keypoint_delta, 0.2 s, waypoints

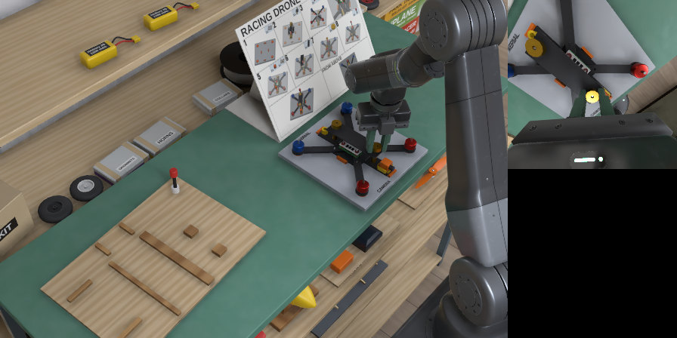R 295 1074 1094, 0 100 0, 99 0 11, 22. Base. Camera 2004, 1 73 69, 100 -1 0

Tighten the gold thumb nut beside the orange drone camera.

R500500500524501511478500487 B500500500
